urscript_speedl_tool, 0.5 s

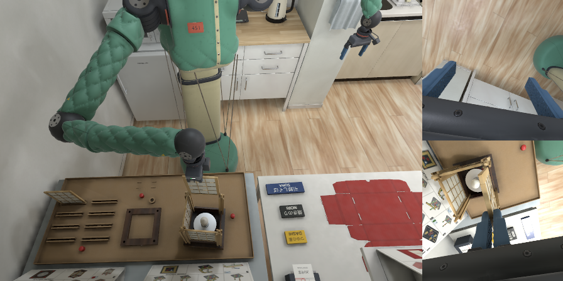R -65 736 358, 6 100 -1, 9 0 100, 5. L 779 830 1158, 0 100 0, -97 0 -24, 110. Base. Camera 1146, -3 82 57, 100 3 0

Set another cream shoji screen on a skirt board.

speedl(in_tool([0.004, 0.000, 0.020, 0.00, 0.00, 0.00]), a=5) # right
rq_move(255) # right
speedl(in_tool([0.000, 0.000, 0.000, 0.00, 0.00, 0.00]), a=5) # left
rq_move(0) # left
set_base([0.000, 0.000, 0.000])
